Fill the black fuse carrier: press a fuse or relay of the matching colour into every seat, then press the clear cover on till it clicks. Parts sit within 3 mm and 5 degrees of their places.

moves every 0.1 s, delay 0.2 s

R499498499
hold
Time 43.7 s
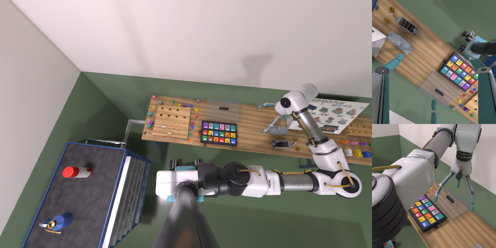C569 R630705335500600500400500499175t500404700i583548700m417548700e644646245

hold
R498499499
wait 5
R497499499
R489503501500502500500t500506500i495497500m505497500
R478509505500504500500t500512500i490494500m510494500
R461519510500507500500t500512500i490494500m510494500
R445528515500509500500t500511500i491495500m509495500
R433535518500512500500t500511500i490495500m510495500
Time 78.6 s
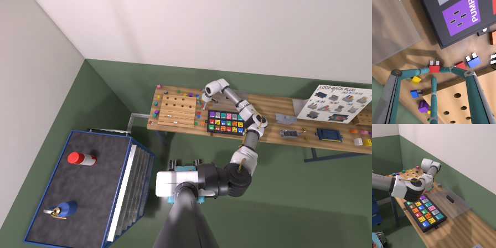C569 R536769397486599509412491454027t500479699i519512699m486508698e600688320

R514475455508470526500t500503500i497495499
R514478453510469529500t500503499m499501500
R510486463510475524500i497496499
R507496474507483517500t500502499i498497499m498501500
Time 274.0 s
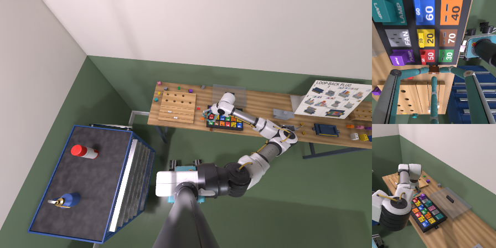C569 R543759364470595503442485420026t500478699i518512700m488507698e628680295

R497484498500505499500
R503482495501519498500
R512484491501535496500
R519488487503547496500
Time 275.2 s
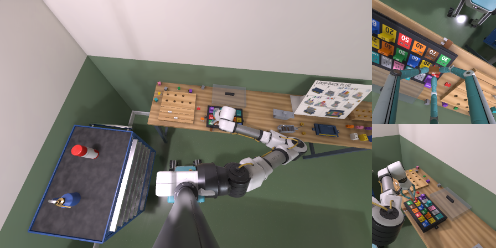C569 R560750358499593537405488528026t500478699i518512700m488507698e636678281

R507510494507521505500
R502510497
hold
hold
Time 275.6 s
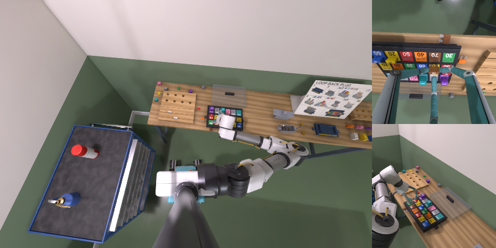C569 R564752357505589545419478554026t500478699i518512700m488507698e637681276

hold
hold
R499499499
hold
R498499499
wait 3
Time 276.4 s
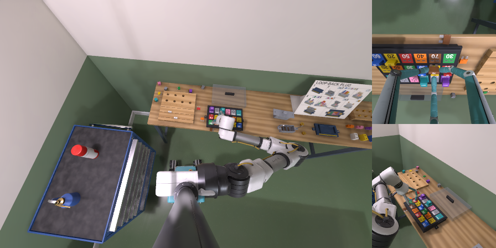C569 R564752357505589545419477554026t500478699i518512700m488507698e636681276

R498503498499498501500
R497508497499497502500
R498510498499497502500
R498509499499498502500
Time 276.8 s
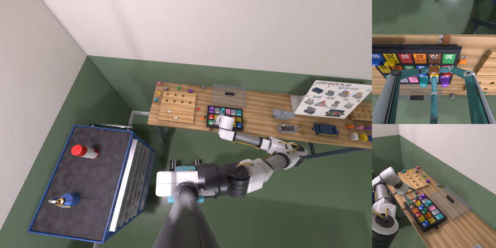C569 R564753357505589545419477554026t500478699i518512700m488507698e637681276

R499506500
R499504501
hold
R499502501
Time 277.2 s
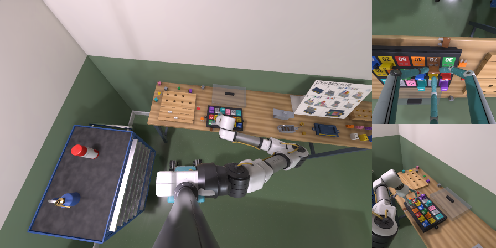C569 R563756356502590544418476552026t500478699i518512700m488507698e637681275

hold
R499502500
R499502499
R499503498
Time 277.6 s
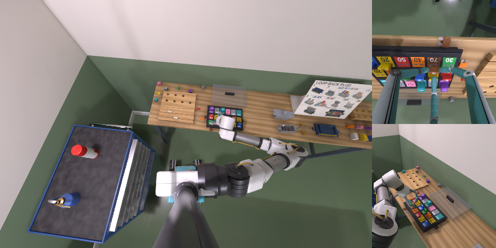C569 R563757357502590544418476552026t500478699i518512700m488507698e637681275

hold
hold
hold
Rt500505499i494492497m502499499
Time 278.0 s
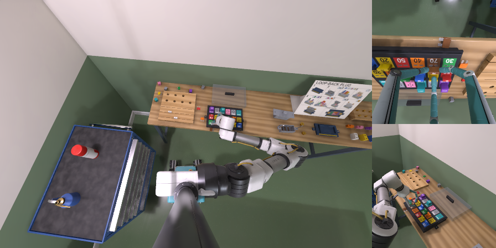C569 R563758357501590544418476552026t500478699i518512699m488507698e637682275

Rt500509498i489489495m507496497
Rt500511498i487487495m509495497
R499501500t500513497i486486494m509495497
R499502500t500512497m505497498
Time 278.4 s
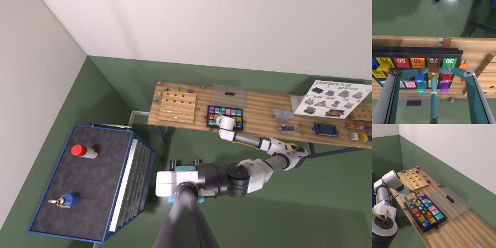C569 R563758357502590544418476552020t500479699i516512699m494504695e637682275

R499504500i487485494m503498499
R499506499
R499507499
R499507499
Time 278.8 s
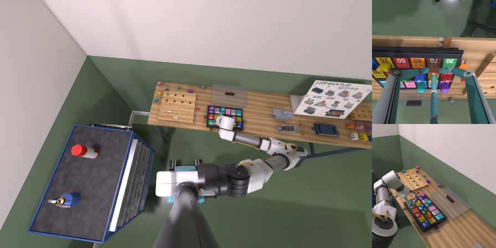C569 R563758357502590544418476552018t500479699i516512698m495503695e637682276

Ri489484495
R498504499
hold
Ri490483495
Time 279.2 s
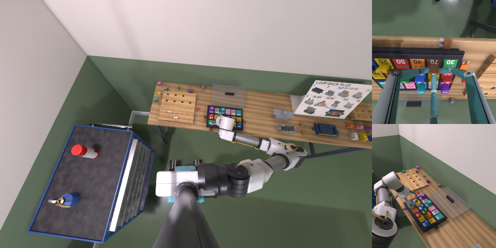C569 R564760357502590544418476552018t500479699i516512698m495503695e637682276

hold
hold
R499502499t500506499i495491498m502500500
Rt500501500i499500500m499500500
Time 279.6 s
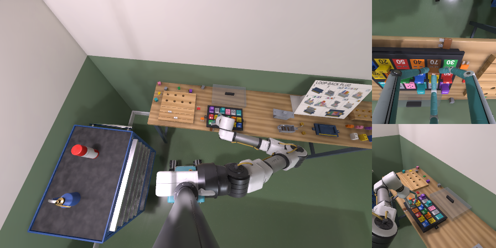C569 R564760357502590544418476552018t500479699i516511698m495503695e637682276

R499500500t500499500i501500500m499500500
R498499500t500498500i501500500m498501500
Rt500498500i502500500m498501500
R498497499
